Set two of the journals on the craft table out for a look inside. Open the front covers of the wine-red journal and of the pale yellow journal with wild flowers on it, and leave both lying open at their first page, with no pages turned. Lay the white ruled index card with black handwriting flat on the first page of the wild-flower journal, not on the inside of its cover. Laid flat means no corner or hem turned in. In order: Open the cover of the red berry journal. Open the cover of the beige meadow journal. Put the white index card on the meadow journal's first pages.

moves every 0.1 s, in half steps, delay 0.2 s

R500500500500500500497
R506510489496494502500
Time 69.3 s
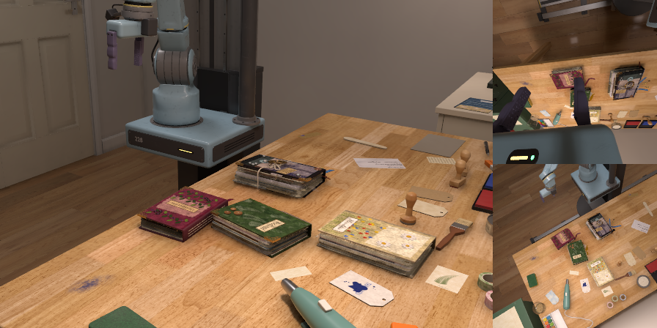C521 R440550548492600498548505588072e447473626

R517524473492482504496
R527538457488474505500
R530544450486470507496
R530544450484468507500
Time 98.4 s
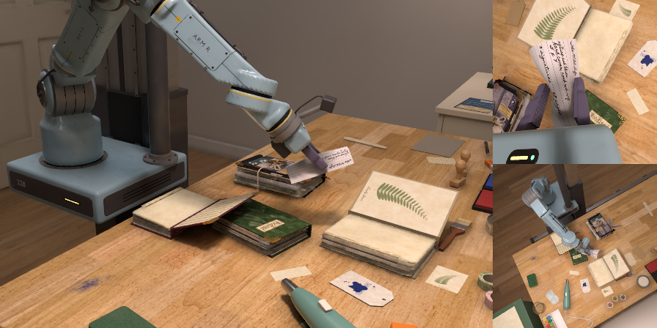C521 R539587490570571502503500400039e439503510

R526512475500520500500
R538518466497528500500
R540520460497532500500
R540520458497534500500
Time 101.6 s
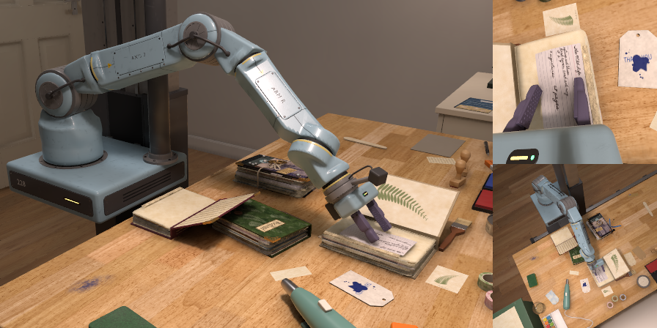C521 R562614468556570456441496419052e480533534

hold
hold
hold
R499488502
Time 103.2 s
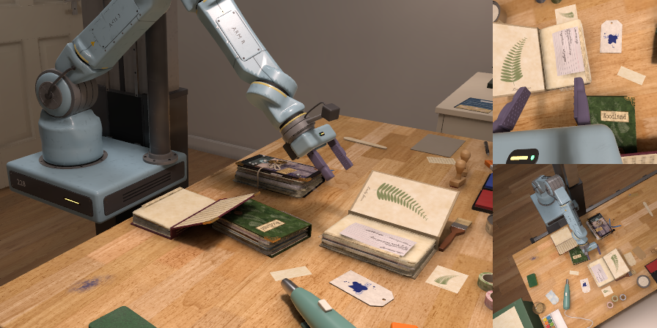C521 R540589485556570456442496419072e459499541

hold
R500500500
hold
hold
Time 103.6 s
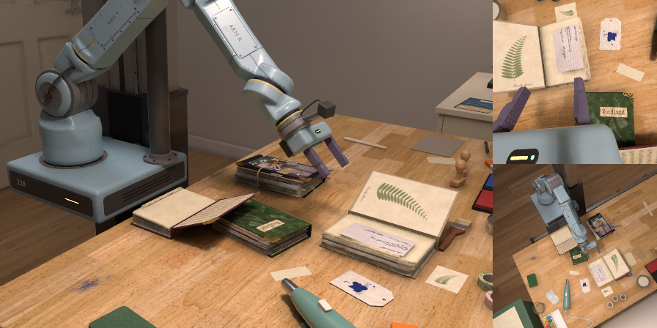C521 R540589485556570456442496419072e459499541

hold
hold
hold
hold
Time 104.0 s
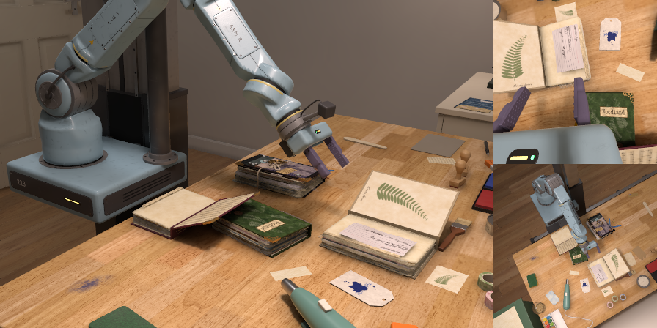C521 R540589485556570456441496419072e460499541

hold
hold
hold
hold
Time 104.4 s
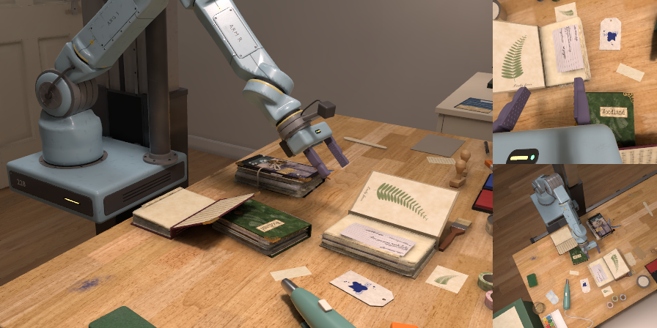C521 R540589485556570456441496419072e460499541

done
